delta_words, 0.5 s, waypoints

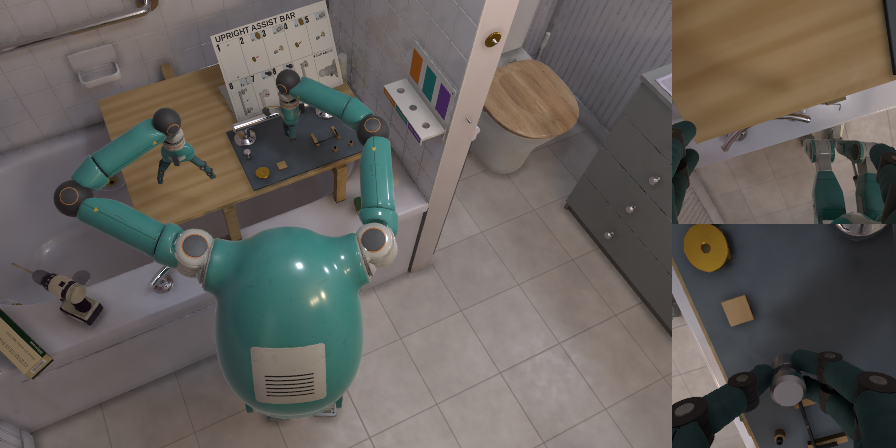R -121 1425 1219, -2 100 1, -18 -1 98, 13, tips 0 -16 145, 12 13 146, -12 16 147. L -415 1356 998, 0 100 0, 100 0 7, 126, tips 0 75 145, 12 -74 147, -12 -74 147. Base. Camera 2329, 2 85 53, 100 -2 0

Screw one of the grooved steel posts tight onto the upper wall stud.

R right 105 up 103 near 45 tipaway 1 ccw 2 tipleft 4 close 13t500516493i500490496m500487495 L right 0 B500500500
